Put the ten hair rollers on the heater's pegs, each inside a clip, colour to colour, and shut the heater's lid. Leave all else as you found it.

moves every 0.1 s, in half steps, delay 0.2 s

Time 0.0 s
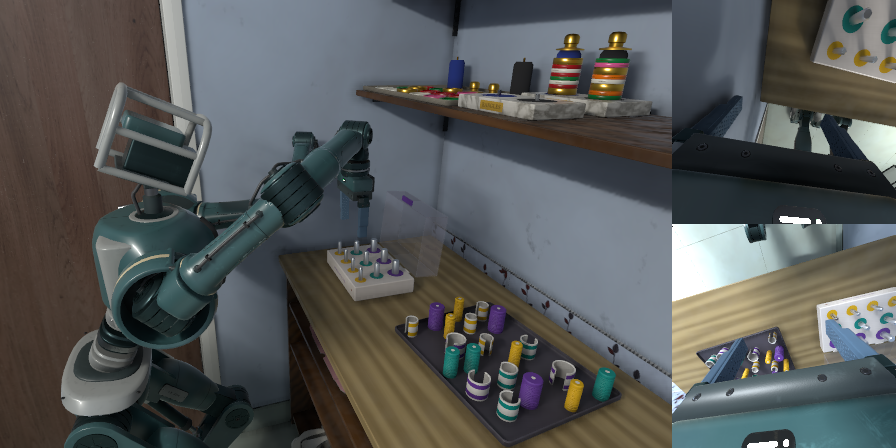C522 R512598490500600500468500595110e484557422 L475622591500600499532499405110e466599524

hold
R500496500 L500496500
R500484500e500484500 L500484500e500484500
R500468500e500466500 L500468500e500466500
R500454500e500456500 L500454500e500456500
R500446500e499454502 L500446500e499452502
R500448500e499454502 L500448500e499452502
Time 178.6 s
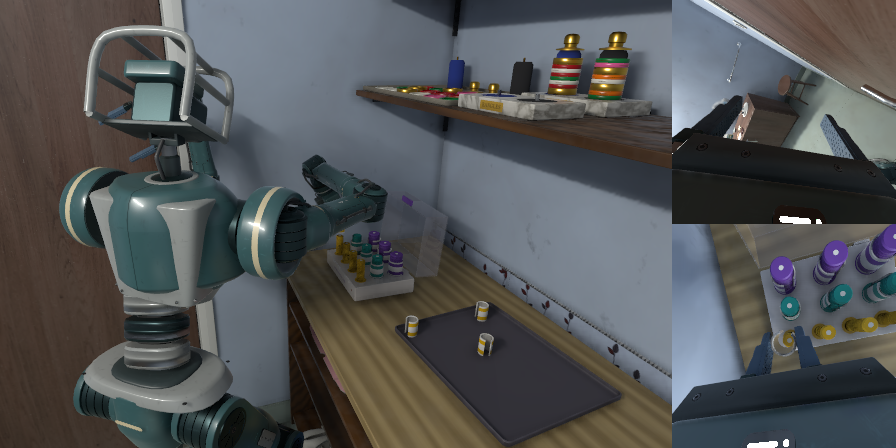C522 R508631579541590514531501405030e522588506 L356558532413544477534587536110e410608539

R499522497
R500528500
R500540500
R500550500
R500558500
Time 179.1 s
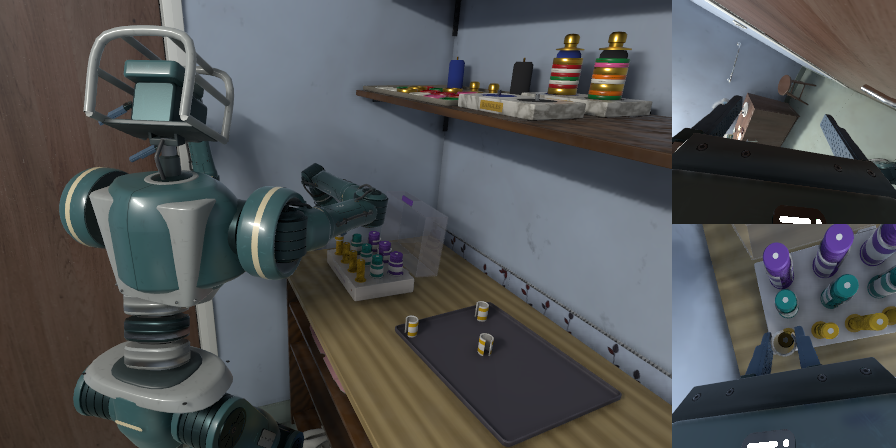C522 R507638578541590514531501405030e522591506 L356558532413544477534587536110e410608539

R500550500
R498536499500500500515
R500518500
R500506500
hold
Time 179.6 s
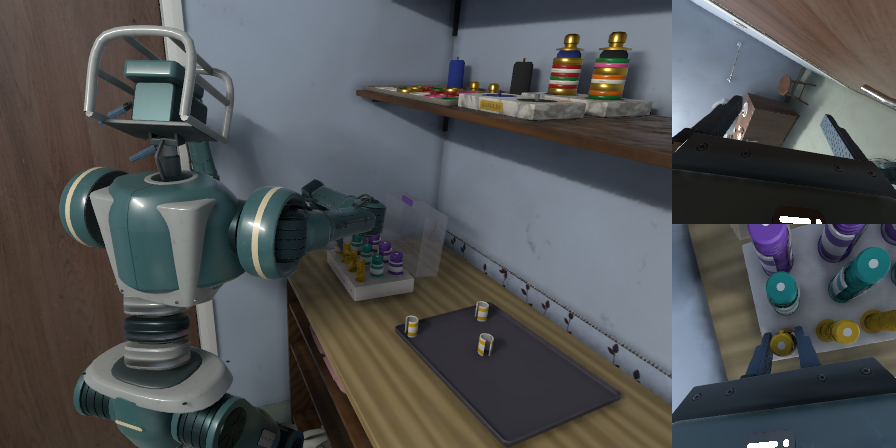C522 R507650578541590514531500405034e521597505 L356558532413544477534587536110e410608539

R500498500
hold
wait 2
R500482500
R500462500
R500436500
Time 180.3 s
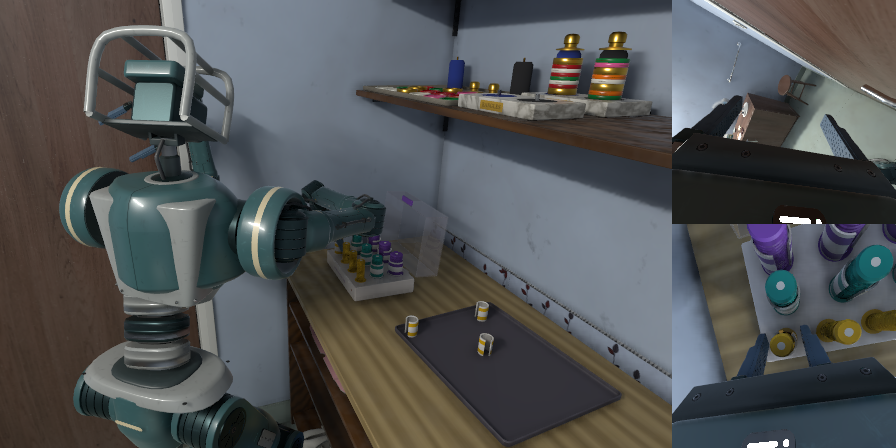C522 R507650578541590514531500405045e521598505 L356558532413544477534587536110e410608539

R504422495
R524432471
R547454441
R562474423499502502500
R564488418499504502500
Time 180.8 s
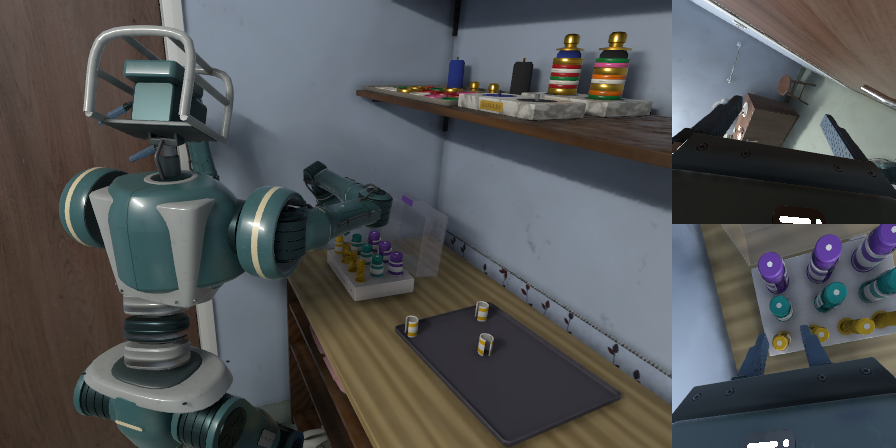C522 R510634573541590514531501405045e525591504 L356558532413544477535587536110e410608539

R565498416e566494418
R565500416498504499500
R567500417498506499500
R567502417497506501500
R567500417499506502500
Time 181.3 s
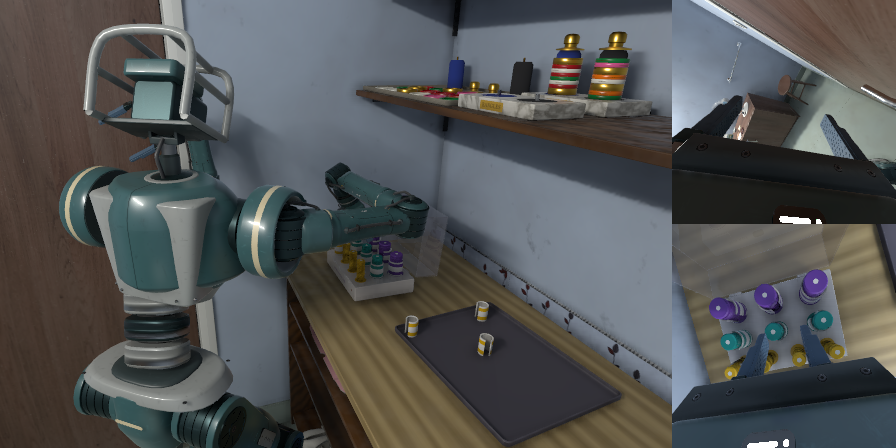C522 R528631551541590513528501404045e543589483 L356558532413544477534587536110e410608539

R568500419
R571500423500504500500
R575500424498506499500
R578500427498506499500
R581500431500506500500
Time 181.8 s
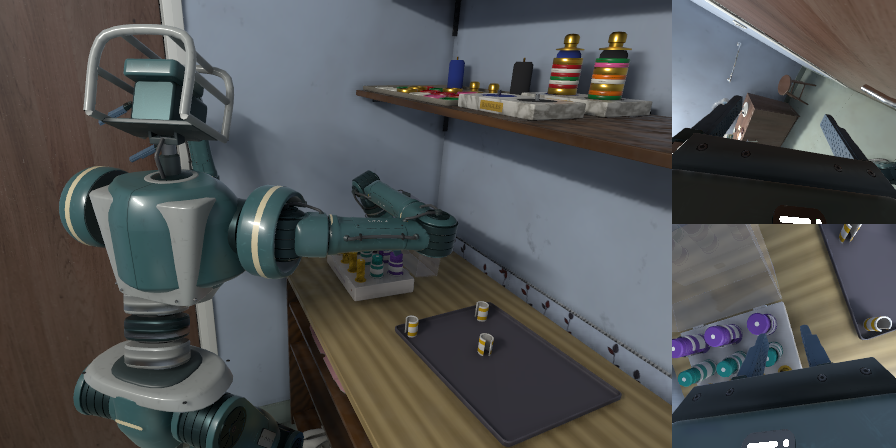C522 R546631529542590511524501403045e553588457 L356558532413544477534587536110e410608539

R583500436
R587500442500504500500
R594500451500506500500
R597502461500506500500
R600504468498504499500
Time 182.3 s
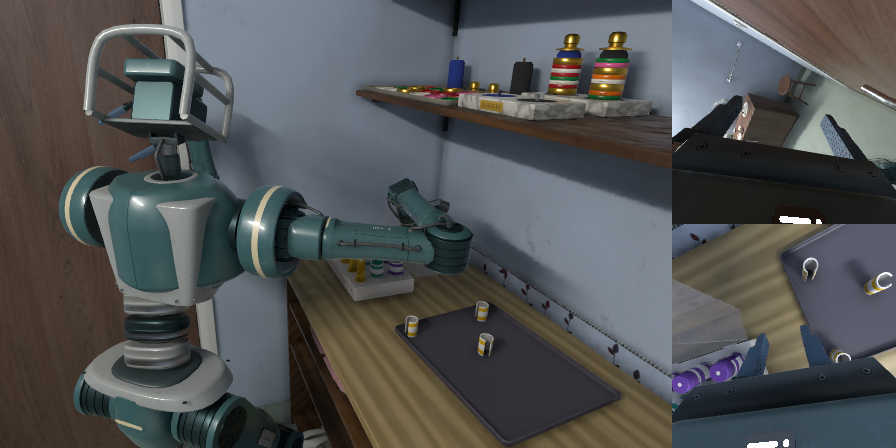C522 R569631511542590509520501402045e554585434 L356558532413544477534587536110e410608539

R600510475499504497500
R596526480501504498500
R589544481501504498500
R566564485500504500500
R542576493
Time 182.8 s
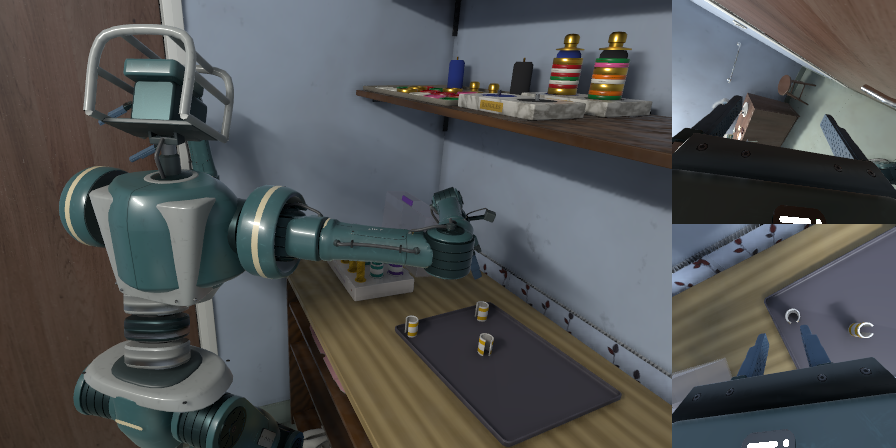C522 R595635503542590507515501401045e553584427 L356558532413544477535587536110e410608539

R520566497
R507546498
R500522500
hold
hold
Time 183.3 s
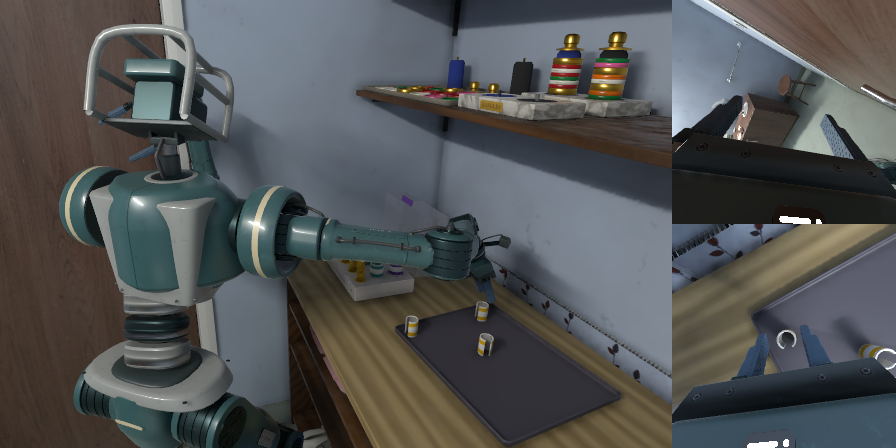C522 R604650502542590506514500401045e553587430 L356558532413544477535587536110e410608539

hold
R500510500
R500524500
R500536500
R500542500500500500495
R498536499
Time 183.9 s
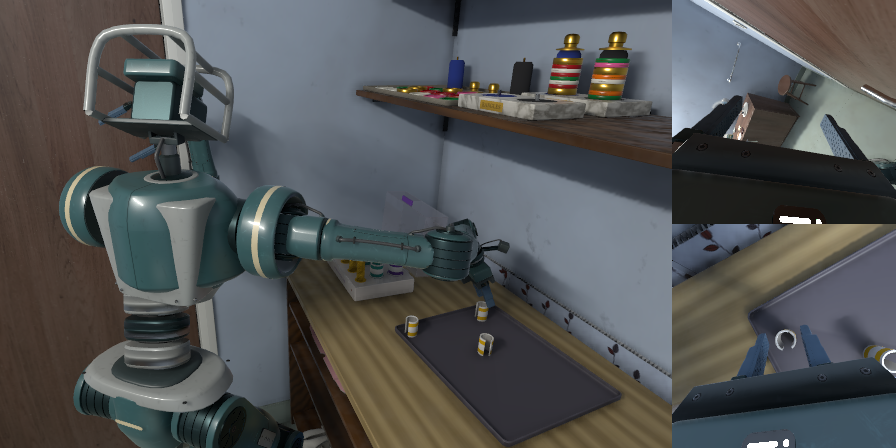C522 R603654502542590506514500401045e553587430 L356558532413544477534587536110e410608539

R500526500
R500514500
hold
hold
R500498500500500500487
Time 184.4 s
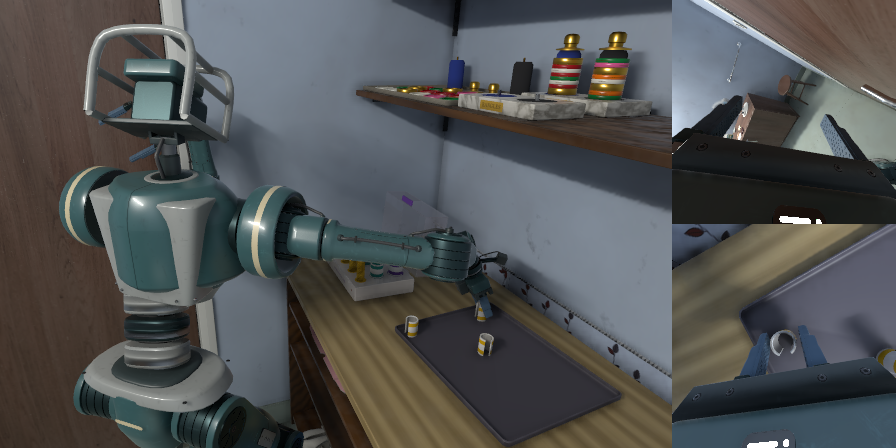C522 R603661502542590506514500401040e554589432 L356558532413544477534587536110e410608539

R500500500
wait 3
R500500500500500500495
hold
hold
R500470500
R500436500
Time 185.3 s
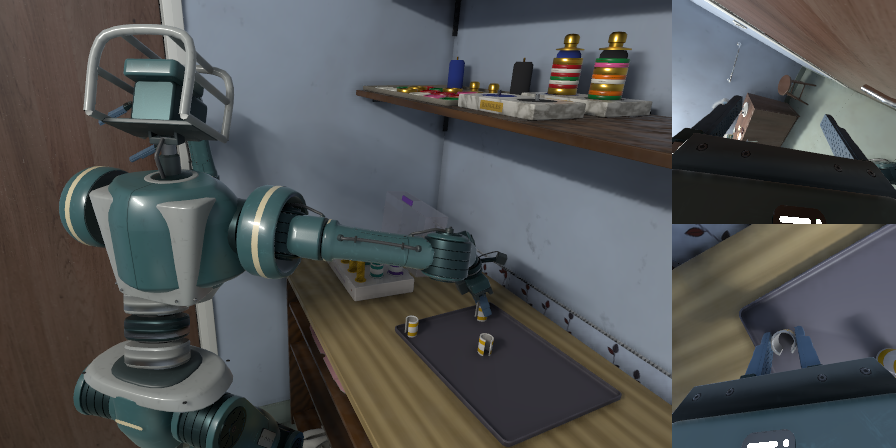C522 R603661502542590506514500401030e554589432 L356558532413544477534587536110e410608539

R495412502
R485406505
R464408510500498500500
R444420512
R423442517500496500500
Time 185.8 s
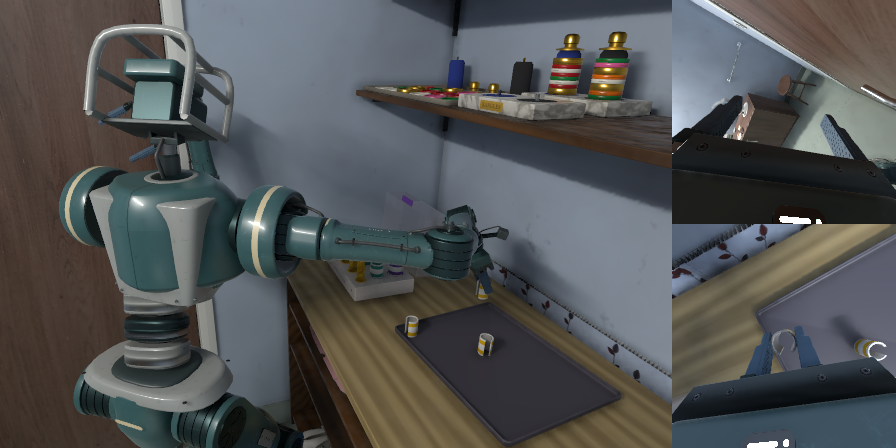C522 R601642502542590507514501401030e553586429 L356558532413544477534587536110e410608539

R408464520500496500500
R401484523500496500500
R400496530499494502500
R402502537499494502500e506502539 Le500502500
R405502546499494502500e507504554
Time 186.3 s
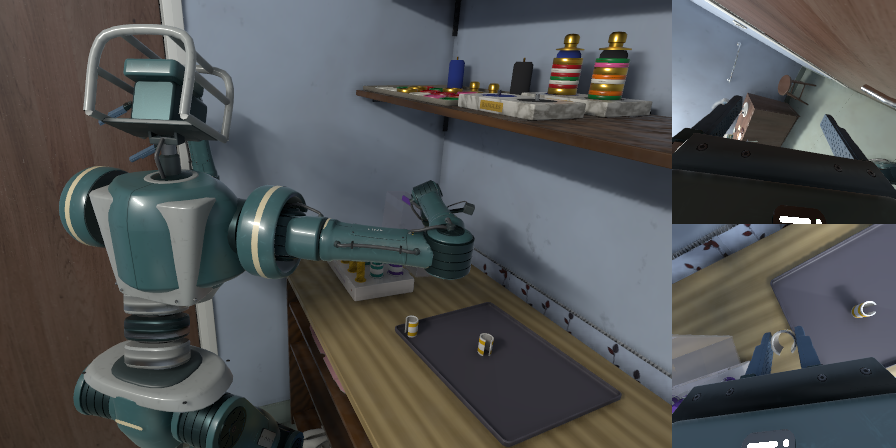C522 R578630508543590509518501402030e553585428 L356558532413544477534587536110e410608539

R410500555500494500500e507504569
R411504558
R415502563500496500500
R418502567499494502500
R422500568499494502500
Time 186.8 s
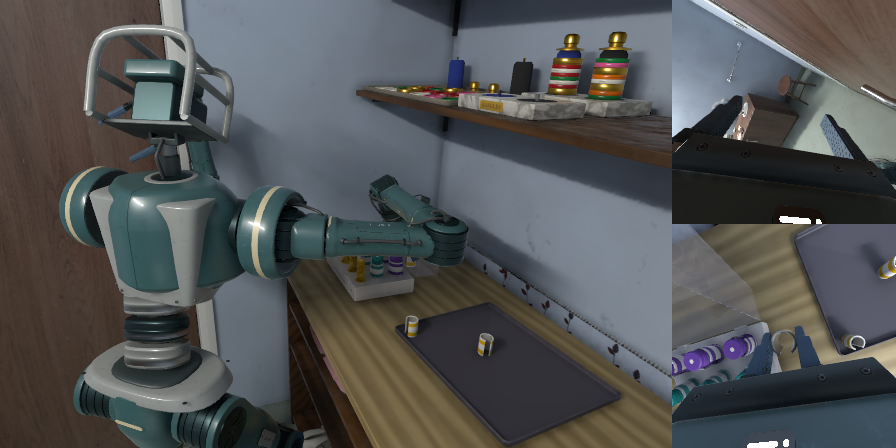C522 R553630521542590510523500403030e554586443 L356558532413544477534587536110e410608539

R424500569500494500500
R425500572502494501500
R426502574502494501500
R427502577500494500500
R429502577
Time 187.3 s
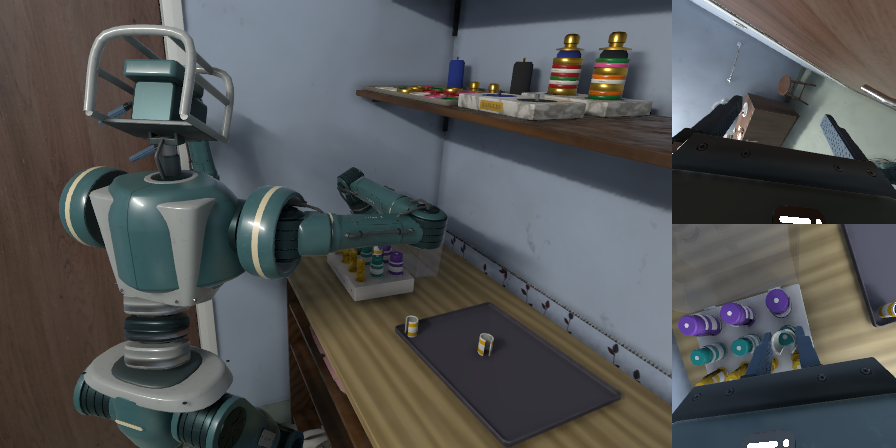C522 R532631541541590512528500404030e550589468 L356558532413544477535587536110e410608539

R433500573
R440500565503498499500e452492569
R455500549e461494549
R470500533502498501500e472500532
R485500516e485500518
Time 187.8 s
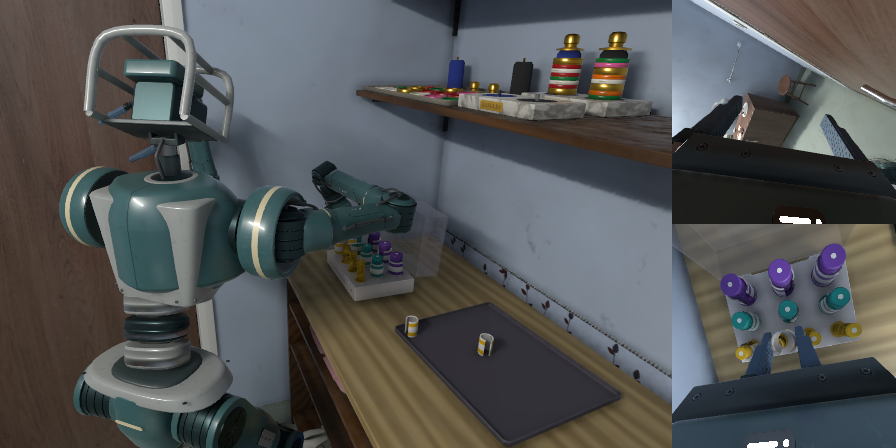C522 R515631560541590513531500405030e537589491 L356558532413544477535587536110e410608539

R496500505
hold
hold
hold
R501512498
R501522496
